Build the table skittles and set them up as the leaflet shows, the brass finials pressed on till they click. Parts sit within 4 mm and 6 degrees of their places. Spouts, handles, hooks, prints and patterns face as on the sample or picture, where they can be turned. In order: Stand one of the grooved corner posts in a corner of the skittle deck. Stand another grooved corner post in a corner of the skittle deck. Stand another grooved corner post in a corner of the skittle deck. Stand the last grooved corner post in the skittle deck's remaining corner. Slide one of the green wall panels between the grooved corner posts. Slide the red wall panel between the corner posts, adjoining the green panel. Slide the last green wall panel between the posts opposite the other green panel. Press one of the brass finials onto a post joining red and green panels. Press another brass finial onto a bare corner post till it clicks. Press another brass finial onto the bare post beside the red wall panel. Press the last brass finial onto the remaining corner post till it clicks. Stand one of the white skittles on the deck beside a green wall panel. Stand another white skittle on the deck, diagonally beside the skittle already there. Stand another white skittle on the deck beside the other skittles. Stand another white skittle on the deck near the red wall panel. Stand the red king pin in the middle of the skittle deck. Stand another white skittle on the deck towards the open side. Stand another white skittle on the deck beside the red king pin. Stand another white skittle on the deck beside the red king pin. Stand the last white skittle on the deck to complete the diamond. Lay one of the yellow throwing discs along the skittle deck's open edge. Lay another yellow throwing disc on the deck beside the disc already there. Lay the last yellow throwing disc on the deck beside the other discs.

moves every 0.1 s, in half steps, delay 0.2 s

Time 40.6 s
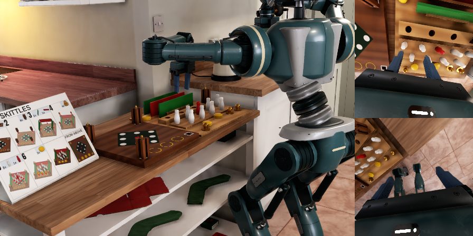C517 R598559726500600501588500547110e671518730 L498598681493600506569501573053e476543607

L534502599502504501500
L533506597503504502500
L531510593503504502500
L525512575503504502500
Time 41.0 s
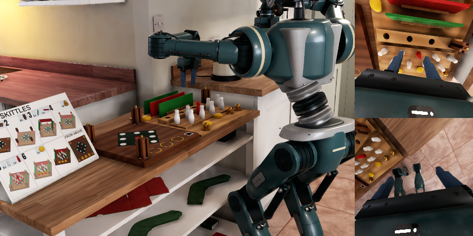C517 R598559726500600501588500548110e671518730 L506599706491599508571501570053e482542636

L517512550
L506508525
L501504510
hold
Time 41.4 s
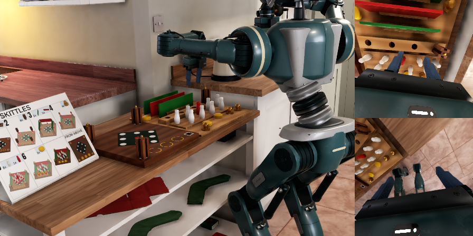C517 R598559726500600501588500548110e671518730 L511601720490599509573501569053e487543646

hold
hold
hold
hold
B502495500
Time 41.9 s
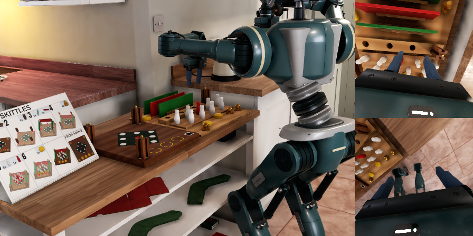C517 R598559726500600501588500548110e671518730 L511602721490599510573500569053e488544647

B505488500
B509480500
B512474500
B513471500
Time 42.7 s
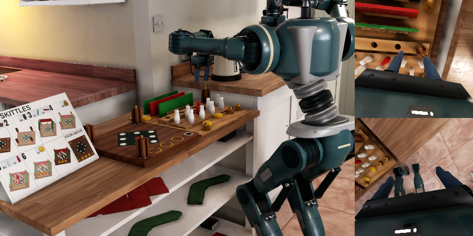C517 R608559739500600501588500548110e681518742 L522602735490599510573500569053e497544659

B504492500
hold
hold
hold
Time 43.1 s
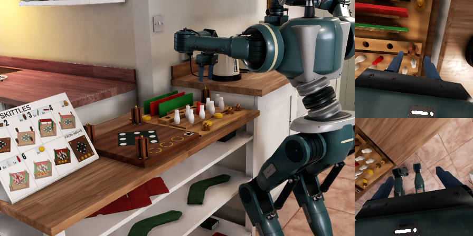C517 R613559745499600501588500547110e686518749 L526602741490599509573501569053e502544666

hold
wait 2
L500506500
L500510500
L500512500
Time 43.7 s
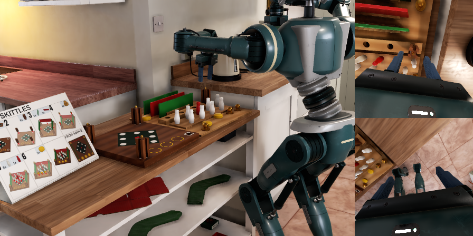C517 R612559744500600501588500547110e685518749 L526602740490599510573500569053e502544666

L503512499
hold
L500502500
hold
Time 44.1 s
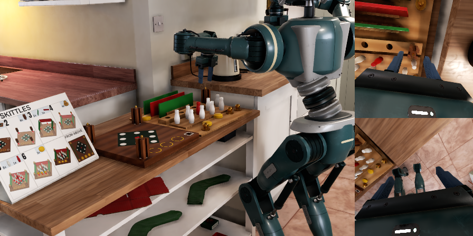C517 R612559745500600501588500548110e686518749 L526604740490599510573500569053e502545666

hold
hold
L500526500500502500500
L500552500500504500500
L500564500
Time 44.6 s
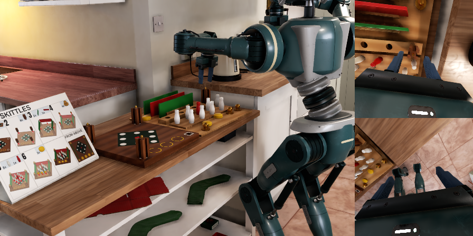C517 R612559745500600501588500548110e686518749 L526605740490599510573500569053e502545666

L500562500
L500548500
L498532499
L500516500
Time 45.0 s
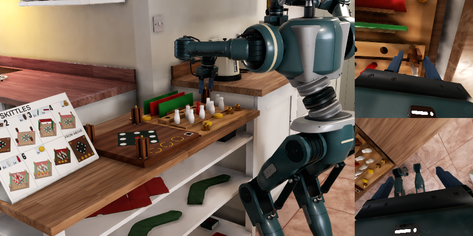C517 R612559745500600501588500548110e686518749 L526619740491599510574500567053e503552667

hold
hold
hold
L500498500500500500468
hold
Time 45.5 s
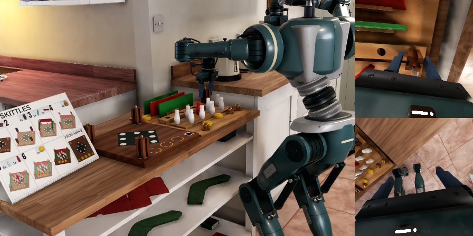C517 R612559745500600501588500548110e686518749 L526621740491599510574500567053e503553667

hold
hold
hold
hold
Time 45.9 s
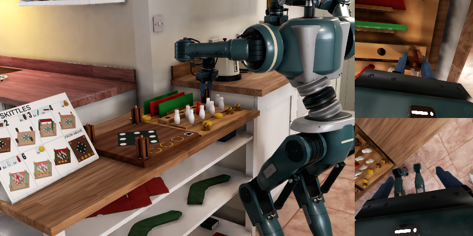C517 R612559745500600501588500547110e686518749 L526621740491599510574500567033e503553667

L498496499
L498486499
L500470500
L500456500
L500454496500504500500
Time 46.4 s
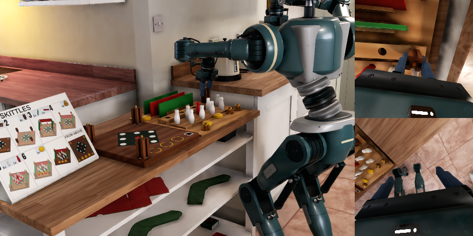C517 R612559745500600501588500547110e686518749 L526619740491599510574500567032e502551666

L500464488498508499500
L493464473500514500500
L489454449500524500500
L484454425500530500500
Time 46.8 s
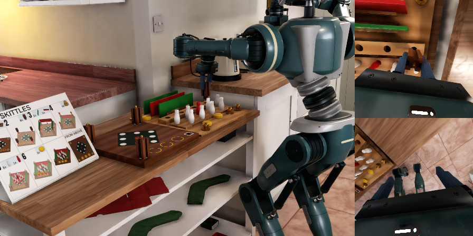C517 R612559745500600501588500548110e686518749 L526611739491599510576500565032e501548665

L481462412500532500500
L480474404498534499500
L479484399498536499500e475492394
L478492396500536500500
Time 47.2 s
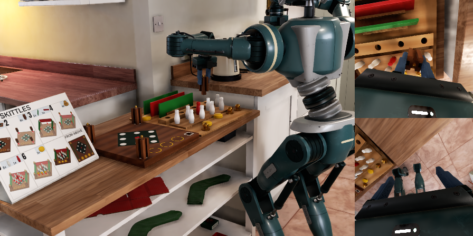C517 R612559745500600501588500548110e686518749 L522602724493599512588500548032e494545649

L478498396500534500500
L477502398497534501500
L478502396497536501500
L478502396498536499500
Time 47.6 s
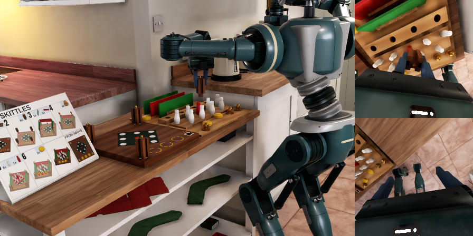C517 R612559745500600501588500548110e686518749 L517599699497599514598500520032e491545618

L478502396498534499500
L477502398500534500500
L480500397500534500500
L478500396497534501500
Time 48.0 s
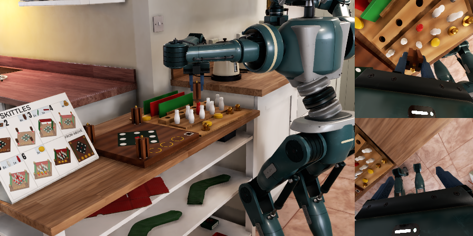C517 R612559745500600501588500548110e686518749 L513599679501599514600500496032e495547598

L477504398497536501500e574520400
L479510399500536500500e583524407
L479516399500536500500e587518421
L480526404498534499500e581508434
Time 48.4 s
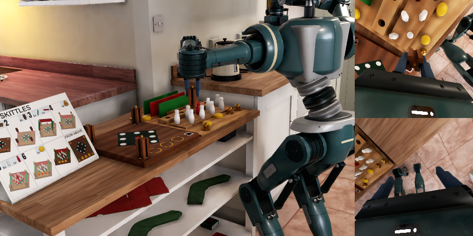C517 R612559745500600501588500547110e686518749 L509599656504599513595500470032e510550574

L481540414498532499500e571504451
L485542435499526502500e553506469
L491534464499514502500
L496524484
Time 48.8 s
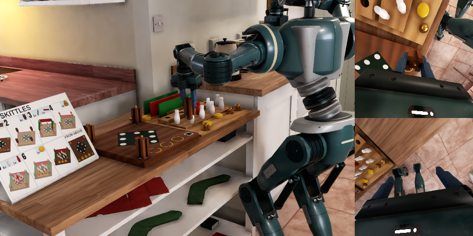C517 R612559745500600501588500547110e686518749 L505607633509599512583499445032e531554557

hold
hold
hold
hold
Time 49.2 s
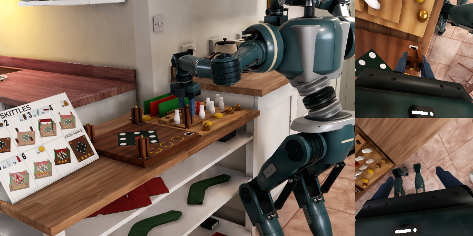C517 R612559745500600501588500548110e686518749 L504611629509599511581499442032e533553556

hold
L502516501
L501532503
L499532502
L500524500
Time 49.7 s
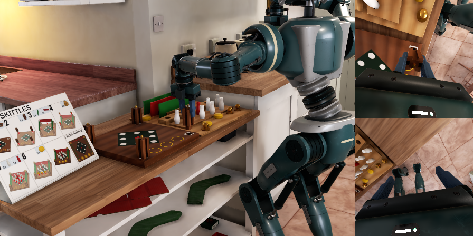C517 R612559745500600501588500547110e686518749 L504613630509599511581499442032e532553556

L500520500
L500516500
L500510500
hold
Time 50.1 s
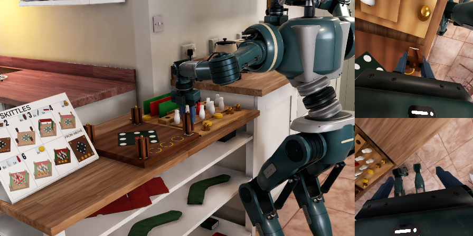C517 R612559745500600501588500547110e686518749 L504618630508599511581499442032e531553557

hold
L500514500
L500522500e500510500
L500526500e499510502
L500526500
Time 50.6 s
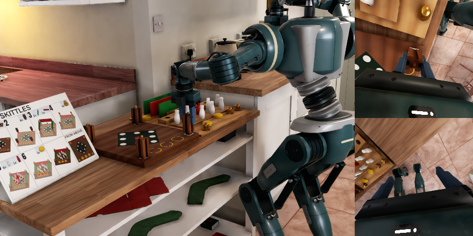C517 R612559745500600501588500548110e686518749 L504620630508599511581499442032e531553557

L500522500
L500526500
hold
hold
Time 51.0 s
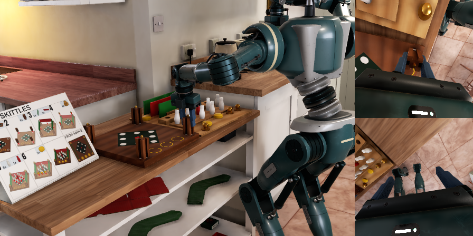C517 R613559744499600501588500548110e686518749 L504622630509599511581499442032e531553557

L500518500
L500512500
L500506500
L500502500
hold
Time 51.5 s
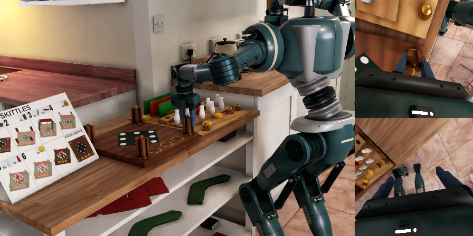C517 R612559745500600501588500547110e686518749 L504622630509599511581499442032e531553557

hold
hold
L500502500500500500515
hold
hold
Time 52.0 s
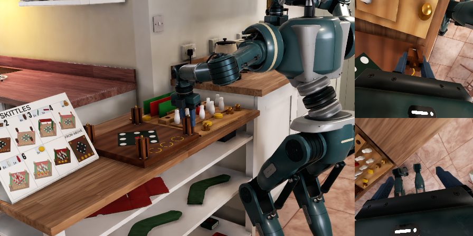C517 R612559745500600501588500547110e686518749 L504622630509599511581499442032e531553557

hold
L500498500
L500486500
L500468500
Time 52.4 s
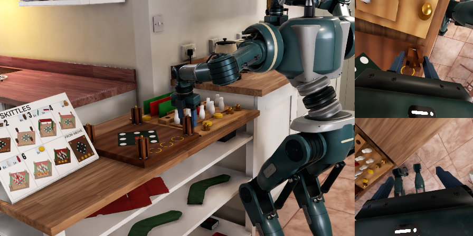C517 R612559745500600501588500548110e686518749 L504622630509599511581499442047e531553557

L500446500e508502495
L500432500e505506499
L500448512
L498474527
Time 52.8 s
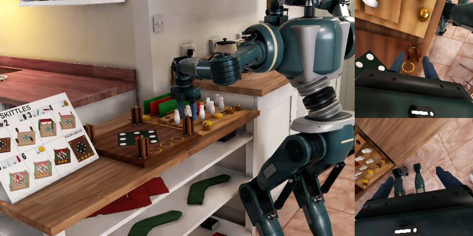C517 R612559745500600501588500547110e686518749 L504611630508599511581500442047e533554556

L492486553497502501500
L487484576496502502500
L487488592496502502500e409492571
L487490600496502502500
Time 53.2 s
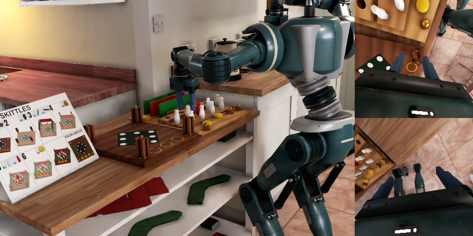C517 R612559744500600501588500548110e686518749 L503606638508599510581499441047e526553560

L486494601496502502500
L486496601498500503500
L486498601498500503500
L487498600498502503500
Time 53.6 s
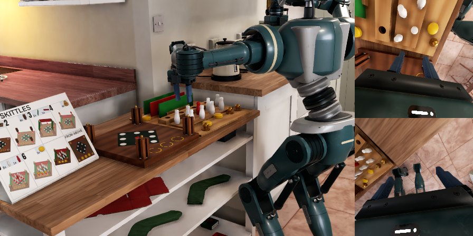C517 R612559745500600501588500548110e685518749 L499604660506600506580499440047e506550579

L486500601498502503500e463486606
L485500600498502503500e472482606
L485500600498502503500e480484604
L487500600498502503500
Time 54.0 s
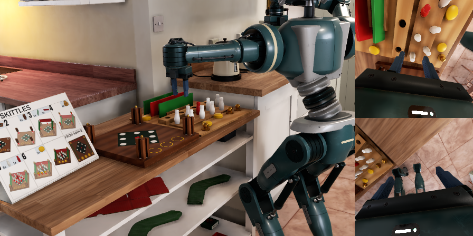C517 R612558745500600501588500548110e685518749 L496604682504600504580499439047e494548602

L486502601498502503500
L486504598498502503500
L486508594498502503500
L489512584498502503500
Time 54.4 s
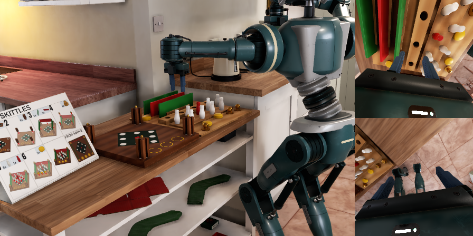C517 R612559745500600501588500547110e685518749 L492605707502600501579499438047e491545632

L492514560
L493512535
L495506516
hold
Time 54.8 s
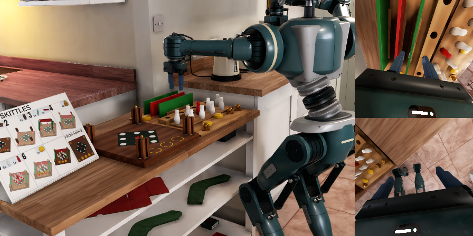C517 R612559745500600501588500548110e685518749 L490607721501600499578499438047e494546647

hold
hold
hold
L500520500500500500485
L500540500
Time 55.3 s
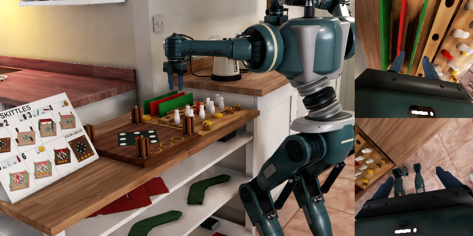C517 R612559745500600501588500548110e685518749 L490608722500600500578500438047e494546647

L498552499
L500554500
L500552500
L500544500
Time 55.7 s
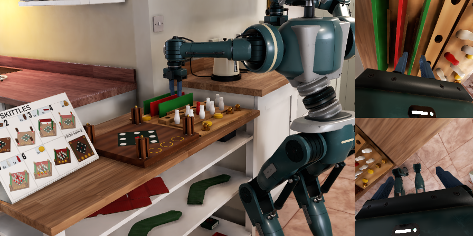C517 R612559745500600501588500547110e686518749 L490616722500600500578499438032e494549648

L500532500
L500520500
L499510502
Le501494503
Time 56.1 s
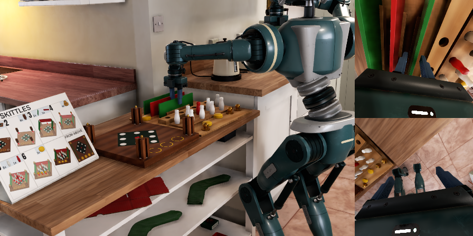C517 R612559745500600501588500547110e686518749 L490625722500600500578500438032e494554649

hold
L500498500
hold
hold
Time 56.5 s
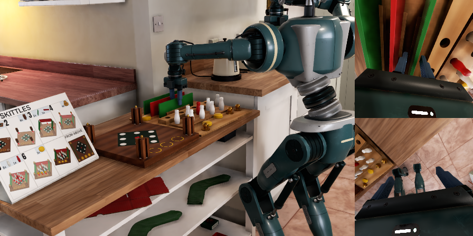C517 R612559745500600501588500548110e686518749 L490626722500600500578500437032e494553649

L500500500500500500468
hold
hold
hold
hold
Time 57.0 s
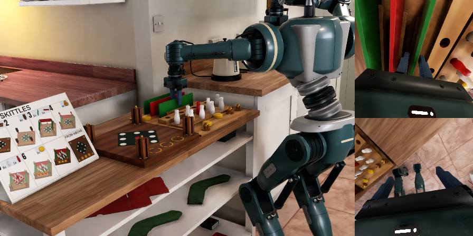C517 R612559745500600501588500547110e686518749 L490626722500600500578500437022e494553649

hold
L500498500
L500490500
L500476500
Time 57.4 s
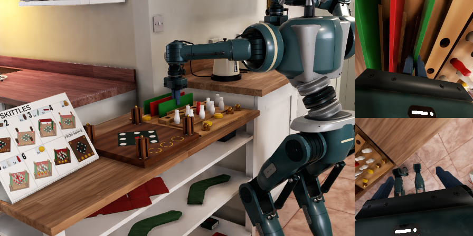C517 R612559745500600501588500547110e686518749 L490626722500600500578500437007e494553649

L500460500
L499450497
L494458490498496499500
L490468478500490500500
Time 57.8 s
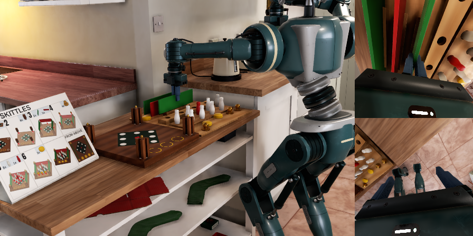C517 R612559745500600501588500547110e686518749 L490618722500600500578500437007e494550648

L482464456500480500500
L472450437500472500500
L467446422500468500500
L464450416500466500500
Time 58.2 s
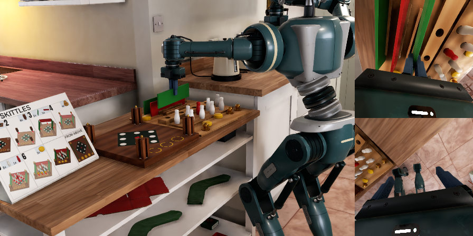C517 R612559745500600501588500548110e686518749 L487611715500600500585500447007e492548642

L462454415498466499500
L462458412498466499500
L461464409500466500500
L460470406500466500500
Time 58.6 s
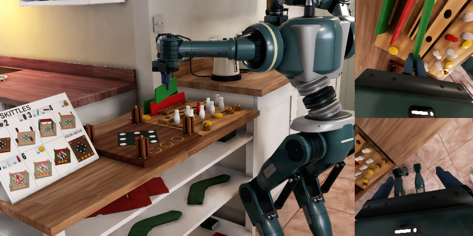C517 R612559745500600501588500548110e686518749 L479600696500600500595500470007e491545624

L459476405498466499500
L459484405497466501500
L457490404499466502500
L458494403500466500500
